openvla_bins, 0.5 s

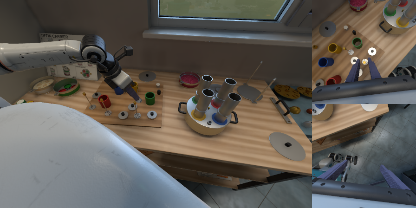R 400 259 109, 0 66 75, 81 44 -39, 128. L -103 -39 549, 27 43 86, 68 54 -48, 30. Base. Head 36 49. Camera 558, 0 -66 -75

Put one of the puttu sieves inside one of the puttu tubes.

128 128 128 128 128 128 255 127 136 137 128 128 128 60 128 128 128 128 128
